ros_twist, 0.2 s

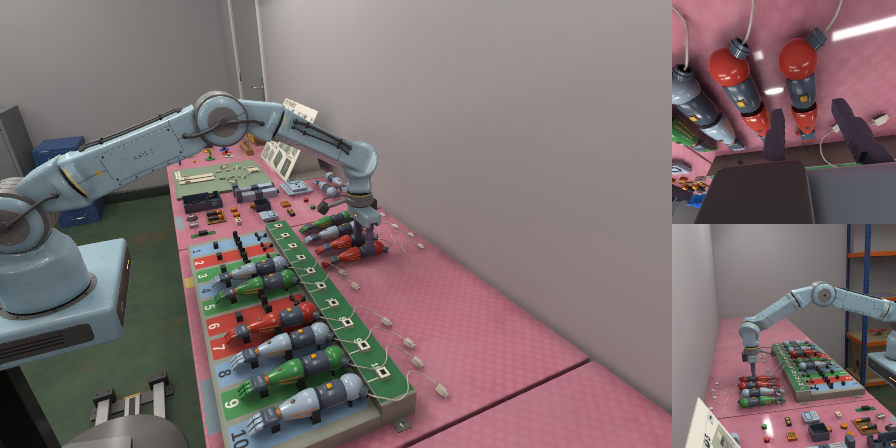R 743 -17 29, -1 0 -100, 2 -100 0, 48. Base. Camera 360 -822 492, 33 84 -44, 92 -38 -3

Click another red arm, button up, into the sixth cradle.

twist: {linear: {x: 0.004, y: -0.009, z: -0.061}, angular: {x: 0.00, y: 0.00, z: 0.00}}
gripper: {position: 0.045}
cmd_vel: {linear: {x: 0.000, y: 0.000}, angular: {z: 0.00}}
